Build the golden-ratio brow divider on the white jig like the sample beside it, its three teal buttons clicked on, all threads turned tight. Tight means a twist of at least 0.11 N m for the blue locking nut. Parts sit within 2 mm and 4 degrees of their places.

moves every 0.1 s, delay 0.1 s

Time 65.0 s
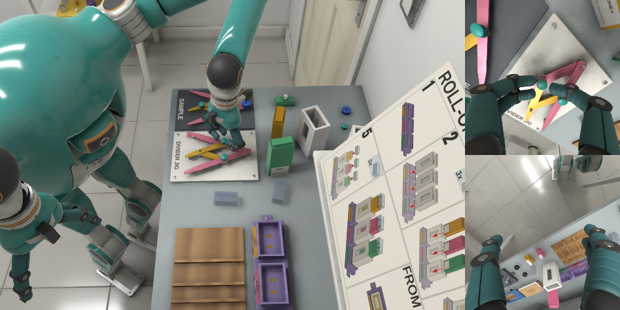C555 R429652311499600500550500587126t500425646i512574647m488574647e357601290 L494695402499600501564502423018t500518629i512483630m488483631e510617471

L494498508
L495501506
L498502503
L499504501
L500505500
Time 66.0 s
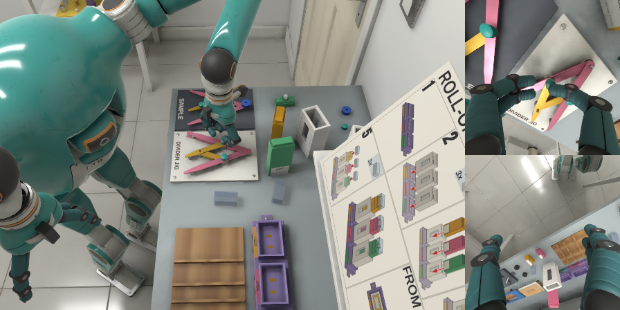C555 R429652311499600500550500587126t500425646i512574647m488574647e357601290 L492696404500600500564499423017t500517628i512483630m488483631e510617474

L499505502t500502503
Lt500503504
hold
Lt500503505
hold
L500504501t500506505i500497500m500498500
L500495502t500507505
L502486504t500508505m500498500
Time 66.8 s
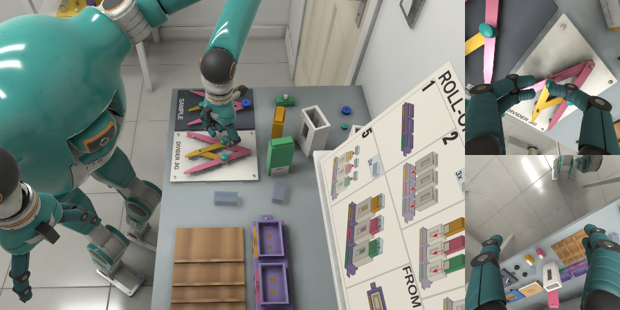C555 R428652311499600500550500587126t500425646i512574647m488574647e357601290 L492696405500600500564499423019t500518629i512482630m488482631e510617474

L511482513500498500500t500504502i500499500
L520484525500497500500t500499498
L526490534500497500500t500497497
L530495538500497500500
L533498540501497500500
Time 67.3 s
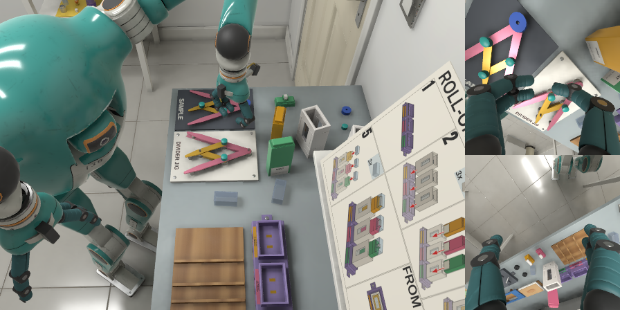C555 R429652311500600500550500587126t500425646i512574647m488574647e357601290 L501689417500600499567500426024t500522630i512480631m488481631e504617488

L533499541501497500500
L534500541500496500500
L536500539500496499500
L540500532501496499500
L545500522501496500500
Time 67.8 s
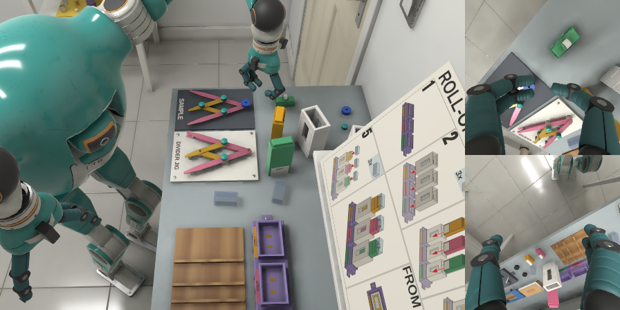C555 R429652311500600500550500587126t500425646i512574647m488574647e357601290 L520688438500600499572500430023t500521630i512480631m488481631e493621507

L549501505501496500500e513496484
L550501490500496499500
L549499478500497499500
L547500472501497499500
L545501470500497499500
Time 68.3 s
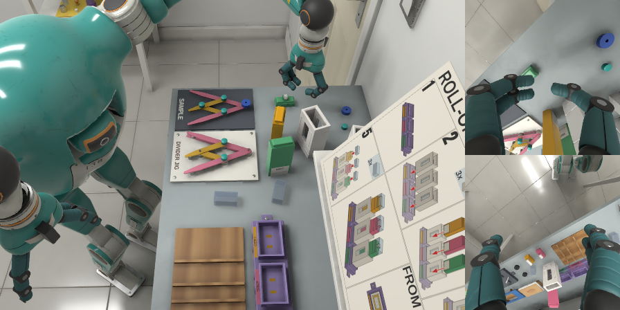C555 R429652311499600500550500587126t500425646i512574647m488574647e357601290 L547688436499600500576501436023t500521630i512480631m488481631e500621497

L544502470500497499500e522502454
L542503472500496499500
L538505473
L531511478500497499500
L524516483500497499500
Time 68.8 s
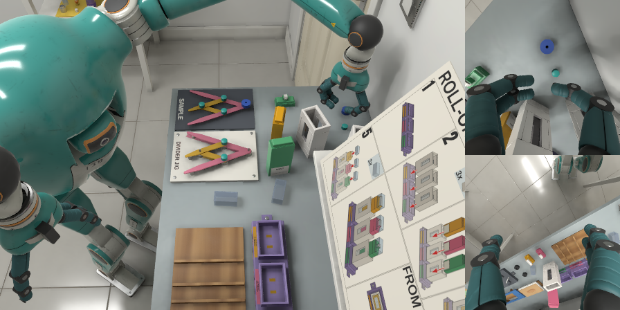C555 R429652311499600500550500587126t500425646i512574647m488574647e357601290 L569690421499600500580501440023t500521630i512480631m488481631e512624472

L513519490
L504519496
L501513499
L500506500
hold
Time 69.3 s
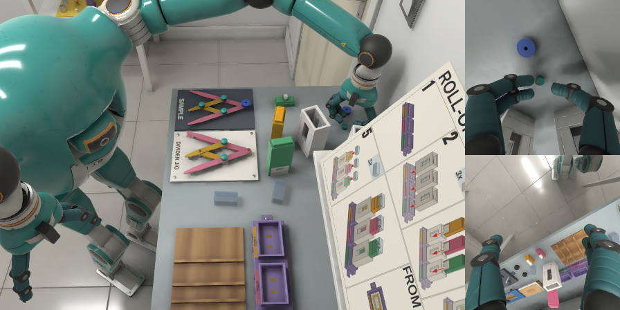C555 R429652311499600500550500587126t500425646i512574647m488574647e357601290 L574698418500600500581500442023t500521630i512480631m488481631e516630463

hold
hold
L500501500
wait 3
L499504499
L499509499
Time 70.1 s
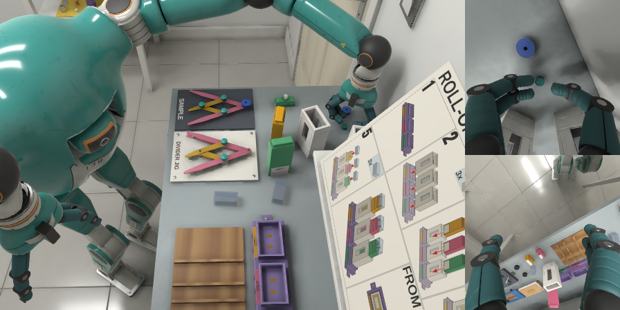C555 R429652311499600500550500587126t500425646i512574647m488574647e357601290 L574699418500600500581500442023t500521630i512480631m488481631e515630463

L500511500
L500511500
L500508500
L500504500
L500502500
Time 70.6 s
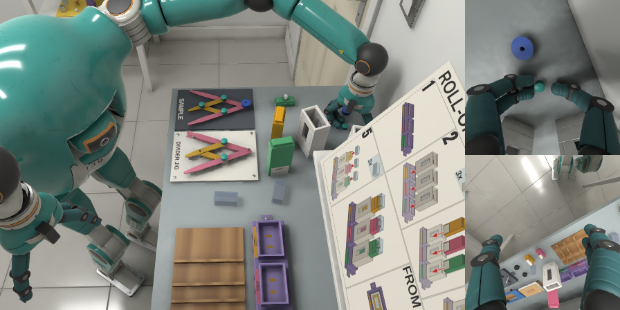C555 R429652311499600500550500587126t500425646i512574647m488574647e357601290 L574704418500600500581500442023t500521630i512480631m488481631e516633463

hold
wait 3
Lt500495500i500505500m500505500
hold
Li500505500m500505500
Lt500497500i500505500m500505500
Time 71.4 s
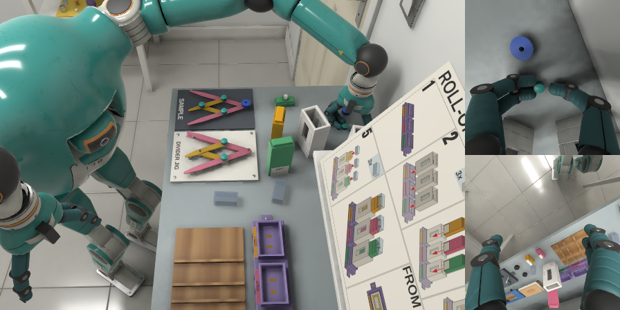C555 R429652311499600500550500587126t500425646i512574647m488574647e357601290 L574704418500600500581500442016t500517630i512484631m488485631e516633463

Lt500497500i500505500m500505500
Lt500497500i500505500m500505500
Lt500496500i500505500m500505500
Lt500501500i500501500m500501500
Lt500499499i500501499m500501499
Lt500498497i500502498m500502498
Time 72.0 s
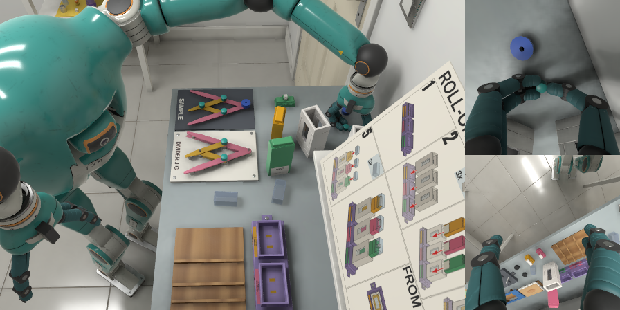C555 R429652311499600500550500587126t500425646i512574647m488574647e357601290 L574704418500600500581500442008t500515630i512490631m488490631e516633463

L500495500t500497498
L500485500t500496498i500503499m500503499
L500475500t500497499
L500469499500501500500
L499463499500506500500
